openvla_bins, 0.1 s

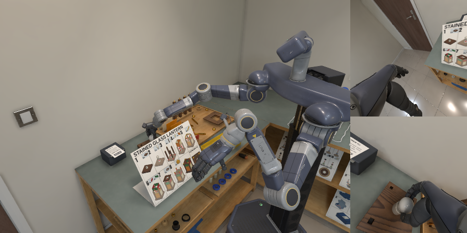R -155 139 1527, 5 86 50, -59 -38 71, 40, tips 14 17 124, 24 73 125, 6 73 125, -10 42 56, -22 42 51. L 129 203 847, 5 87 50, 96 -17 20, 96, tips 15 12 123, 21 -106 124, 4 -106 125, -13 -107 122, -28 -104 102. Base. Camera 963, -4 -87 -49

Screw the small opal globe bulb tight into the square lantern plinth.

128 128 128 125 96 111 123 128 128 128 128 128 128 128 128 128 128 128 128 128 128 128 128 128 128 128 128 128 255 128 128 128 128 128 128 128 128 128 128 128 128 128 128 128 128 128 128
